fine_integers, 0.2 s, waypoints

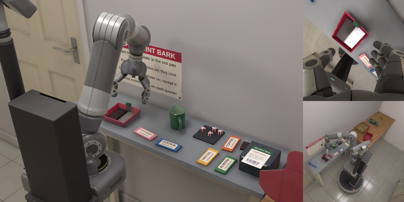R 492 134 142, -12 17 -98, 57 -79 -21, 110, tips 0 -68 176, 30 65 178, 0 65 178, -30 66 178. Camera -762 -854 1049, 71 49 -51, 55 -84 -5
49197,13435,14157,-27979,-9020,850,10984,0,-6774,17576,3034,6545,17823,0,6540,17814,-3034,6558,17817

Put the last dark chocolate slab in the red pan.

49402,10168,14444,-27391,-11258,1111,11047,0,-6822,17631,3034,6588,17819,0,6582,17809,-3034,6598,17813
